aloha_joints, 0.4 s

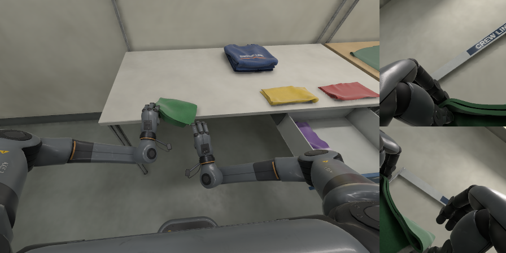R joints 37 43 -95 91 -75 -88 134, 517 -66 832, 95 11 -30, 30 3 95, 37, tips 17 20 123, 26 73 125, 6 74 125, -15 74 121. L joints 60 50 -109 92 -56 -87 143, 613 107 889, 95 -9 -31, -31 3 -95, 1, tips 16 -36 124, 24 -53 126, 6 -53 127, -13 -48 121. Torso joints 616. Base. Head -5 52. Camera 125 -7 1364, 61 -5 -79, -9 -100 0
[1.051, 0.866, -1.907, 1.605, -0.978, -1.516, 2.498, 0.01, 0.016, -0.036, 0.124, 0.024, -0.053, 0.126, 0.006, -0.053, 0.127, -0.013, -0.048, 0.121, 0.640, 0.758, -1.650, 1.591, -1.317, -1.527, 2.336, 0.38, 0.017, 0.020, 0.123, 0.026, 0.073, 0.125, 0.006, 0.074, 0.125, -0.015, 0.074, 0.121, 0.616, 0.000, 0.000, 0.000, -0.086, 0.909]

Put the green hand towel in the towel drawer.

[1.050, 0.865, -1.908, 1.604, -0.978, -1.517, 2.499, 0.00, 0.023, -0.081, 0.099, 0.022, -0.026, 0.111, 0.006, -0.036, 0.117, -0.012, -0.048, 0.121, 0.660, 0.691, -1.655, 1.494, -1.299, -1.515, 2.373, 0.39, 0.017, 0.020, 0.123, 0.026, 0.074, 0.125, 0.006, 0.074, 0.125, -0.015, 0.074, 0.121, 0.617, 0.000, 0.000, 0.000, -0.086, 0.908]
